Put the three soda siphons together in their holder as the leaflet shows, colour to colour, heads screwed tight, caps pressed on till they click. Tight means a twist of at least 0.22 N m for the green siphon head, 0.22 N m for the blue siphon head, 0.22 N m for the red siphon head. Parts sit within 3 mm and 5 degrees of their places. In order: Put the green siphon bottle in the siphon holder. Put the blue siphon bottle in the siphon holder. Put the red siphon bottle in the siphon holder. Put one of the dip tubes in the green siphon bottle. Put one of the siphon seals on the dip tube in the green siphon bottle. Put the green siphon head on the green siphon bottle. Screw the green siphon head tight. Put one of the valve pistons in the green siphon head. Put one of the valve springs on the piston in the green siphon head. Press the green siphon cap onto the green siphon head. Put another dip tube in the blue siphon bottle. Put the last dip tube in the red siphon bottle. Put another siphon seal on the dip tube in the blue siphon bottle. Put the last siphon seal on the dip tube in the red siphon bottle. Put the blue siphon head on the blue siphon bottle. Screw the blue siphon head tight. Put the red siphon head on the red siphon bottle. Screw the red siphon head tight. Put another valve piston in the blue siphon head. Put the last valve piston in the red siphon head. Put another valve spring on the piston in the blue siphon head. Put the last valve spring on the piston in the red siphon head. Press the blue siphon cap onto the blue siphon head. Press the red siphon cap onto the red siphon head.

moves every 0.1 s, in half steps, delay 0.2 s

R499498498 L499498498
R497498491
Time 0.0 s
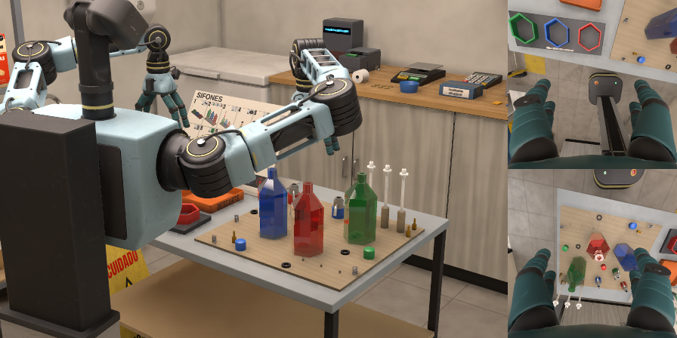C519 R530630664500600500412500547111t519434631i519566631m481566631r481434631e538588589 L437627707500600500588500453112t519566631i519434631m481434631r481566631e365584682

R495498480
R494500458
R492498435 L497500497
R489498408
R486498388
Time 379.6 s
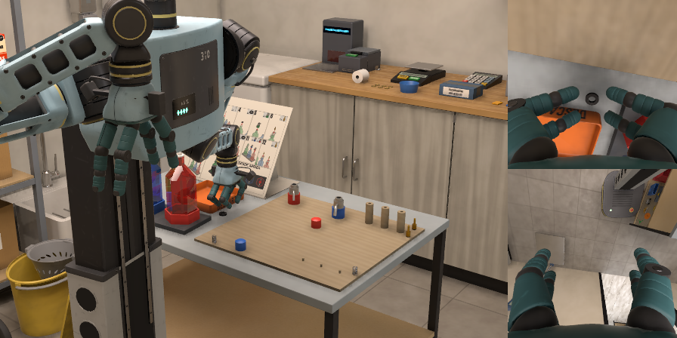C519 R456589501500600500548500588111t519434631i519566631m481566631r481434631e390569489 L478703742500600500452500412030t519523609i519477609m481477609r481523609e462628670

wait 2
L500506500
L500512500
L502522499
L502530499
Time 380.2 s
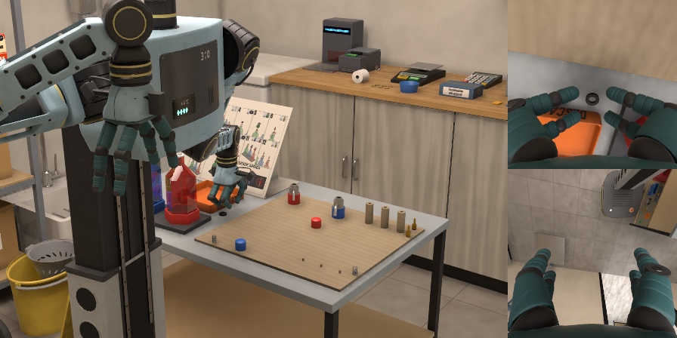C519 R456589501500600500548500588111t519434631i519566631m481566631r481434631e390569489 L477704742500600500452500412030t519523609i519477609m481477609r481523609e462628671

L502532499
L502530499
L500522500
L500516500
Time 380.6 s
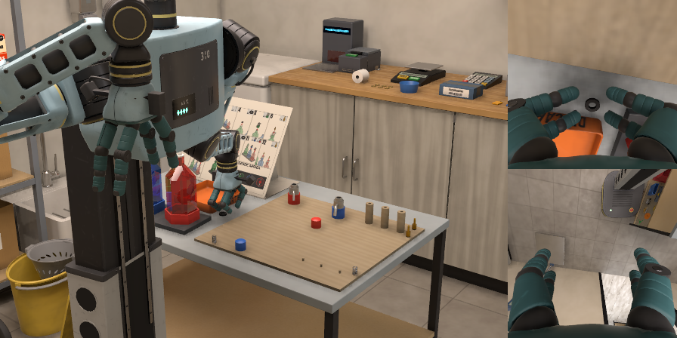C519 R456589501500600500548500588111t519434631i519566631m481566631r481434631e390569489 L478708742500600500452500412030t519523609i519477609m481477609r481524609e464628672

L500510500
L502508499
hold
hold
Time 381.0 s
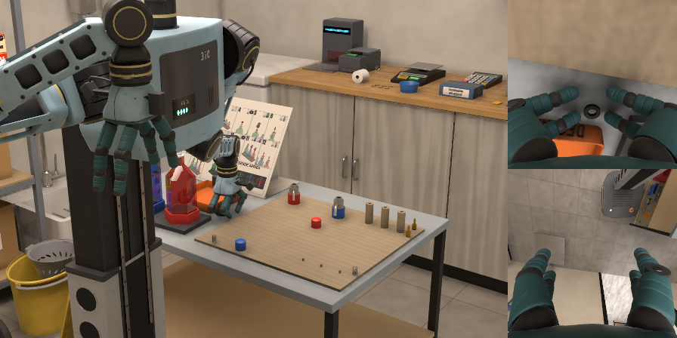C519 R456589501500600500548500588111t519434631i519566631m481566631r481434631e390569489 L478711742500600500452500412030t519523609i519477609m481477609r481524609e465628672

hold
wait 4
L500502500t500495500i500505500m500505500r500495500
hold
Lt500495500i500505500
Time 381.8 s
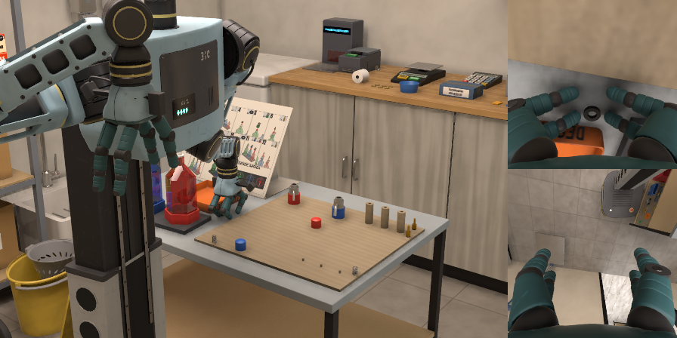C519 R456589501500600500548500588111t519434631i519566631m481566631r481434631e390569489 L478711742500600500452500412029t519522609i519478609m481478609r481523609e465628672

L500502500t500495500i500505500m500505500r500495500
Lt500495500i500505500m500505500r500495500
Lt500495500i500505500m500505500
Lt500495500i500505500m500499500r500501500
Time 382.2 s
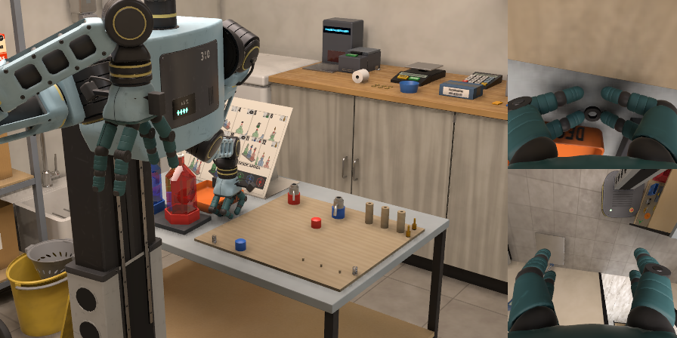C519 R456589501500600500548500588111t519434631i519566631m481566631r481434631e390569489 L478712742500600500452500412015t519515609i519484609m481484609r481517609e465628672

Lt500495500i500505500
Lt500495500i500505500
Lt500495500i500505500
Lt500495500i500505500
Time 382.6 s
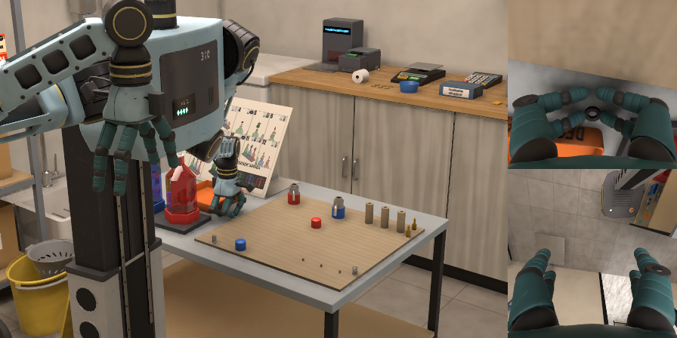C519 R456589501500600500548500588111t519434631i519566631m481566631r481434631e390569489 L478712742500600500452500412004t519509609i519490609m481483609r481518609e465628672

Li500505500
Lt500500499i500501499m500502499r500498499
Lt500499498i500502497m500504498r500496498
hold
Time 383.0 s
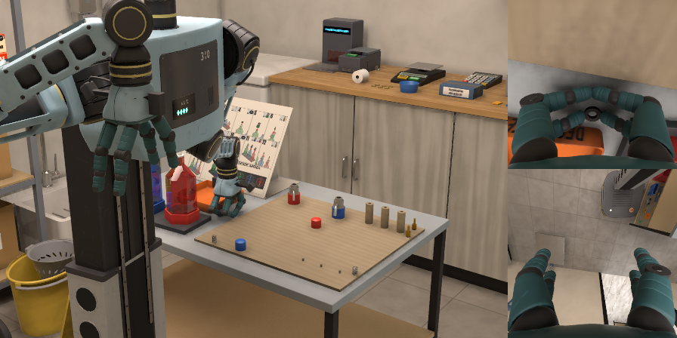C519 R456589501500600500548500588111t519434631i519566631m481566631r481434631e390569489 L478712742500600500452500412000t519506609i519493609m481483609r481518609e465628672

Lt500498499i500503498m500505499r500496499
Lt500498499m500504499r500496499
hold
hold
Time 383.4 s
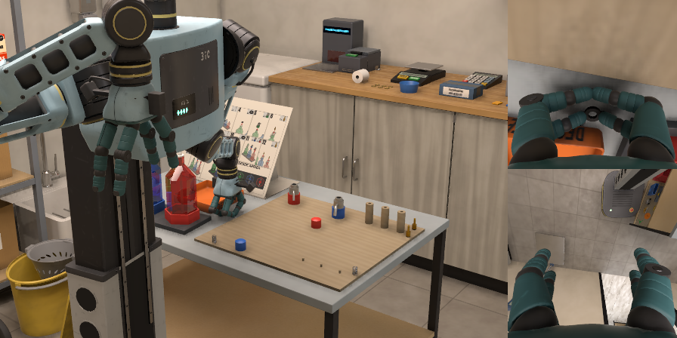C519 R456589501500600500548500588111t519434631i519566631m481566631r481434631e390569489 L478712742500600500452500412000t519506608i519493608m481486608r481515608e465628672

Lt500498499i500503498
hold
Lt500499500i500502499m500501500r500499500
L500498500
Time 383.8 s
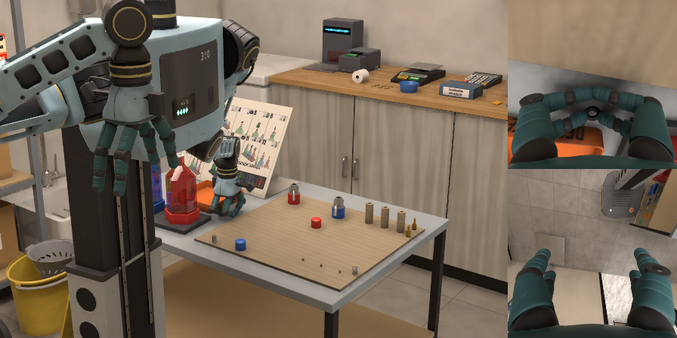C519 R456589501500600500548500588111t519434631i519566631m481566631r481434631e390569489 L478712742500600500452500412000t519506608i519493608m481486607r481515608e465628672

L500492500
L499480496500494500500i500502499
L497472492500486500500
L493472486500474500500
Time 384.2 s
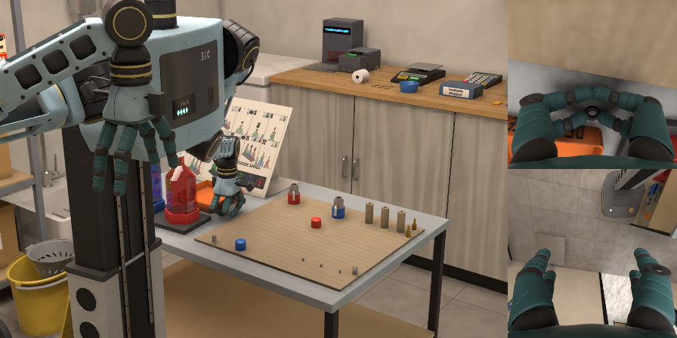C519 R456589501500600500548500588111t519434631i519566631m481566631r481434631e390569489 L478710742500600500453500412000t519506609i519493609m481486608r481514608e464628672

L489478481498464501500
L486484479499458503500
L483490481499454504500
L481496481501452504500t500499499e510512473
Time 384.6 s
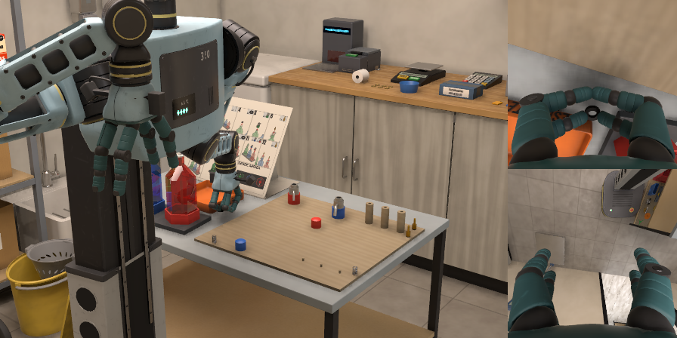C519 R456589501500600500548500588111t519434631i519566631m481566631r481434631e390569489 L476706739499600500469500405000t519506609i519493609m481486608r481514608e463629668

L481498481501450504500
L479500482499450504500
L477502483499452504500
L478506485499456504500
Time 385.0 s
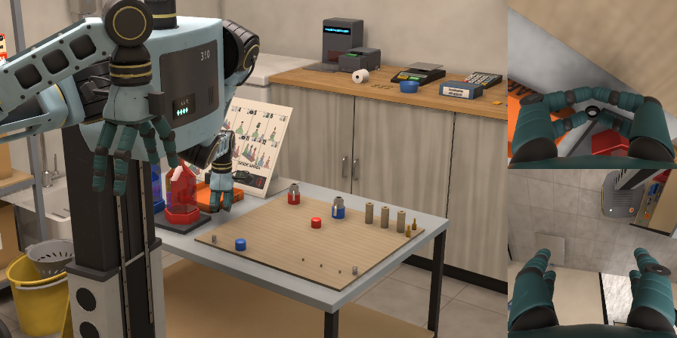C519 R456589501500600500548500588111t519434631i519566631m481566631r481434631e390569489 L472705736497600500497500400000t519506609i519493609m481486608r481514608e464631663

L478510486499462504500i500501499
L485510493499474503500
L492510496
L497508499
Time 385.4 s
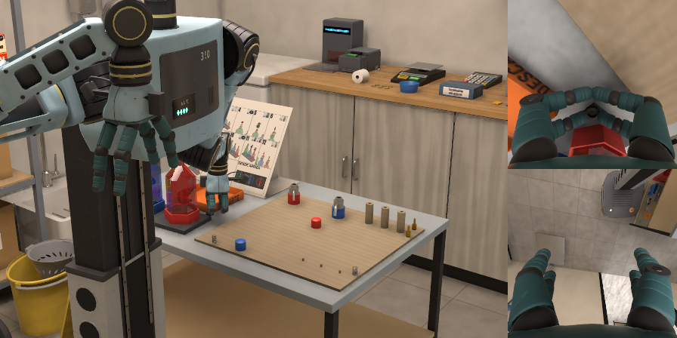C519 R456589501500600500548500588111t519434631i519566631m481566631r481434631e390569489 L469707734495600499520500402000t519506609i519493609m481486608r481514608e465632661

hold
Li500502499
hold
hold
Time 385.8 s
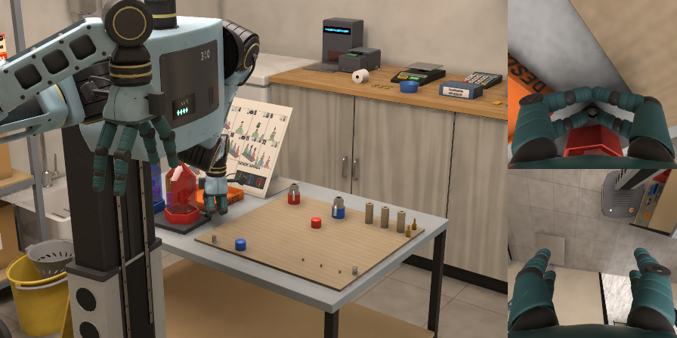C519 R456589501500600500548500588111t519434631i519566631m481566631r481434631e390569489 L468707734495600498522500402000t519506609i519493609m481486608r481514608e465632661

L503500501
hold
hold
hold
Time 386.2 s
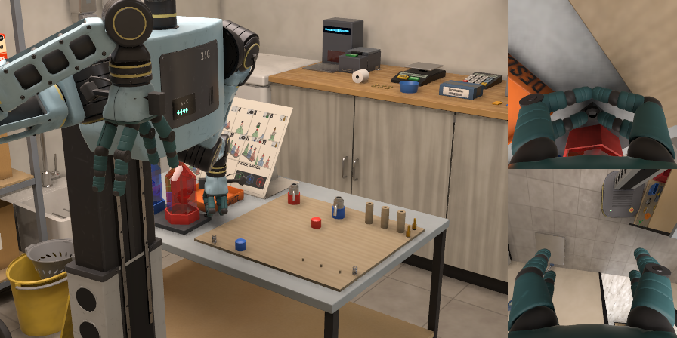C519 R456589501500600500548500588111t519434631i519566631m481566631r481434631e390569489 L468707734495600498522499402000t519506609i519493609m481486608r481514608e465632662

hold
L503500501
hold
L503502501
hold
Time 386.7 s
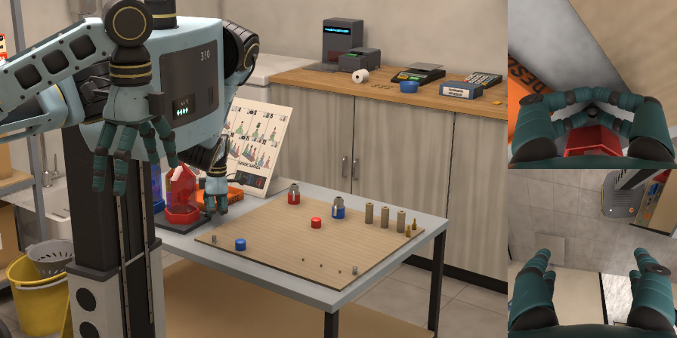C519 R456589501500600500548500588111t519434631i519566631m481566631r481434631e390569489 L469707734495600498522499402000t519506609i519493609m481486608r481514608e465632662

hold
Li500501499
Lt500504500i500497500m500498500r500502500
Lt500512501i500489501m500494501r500506501
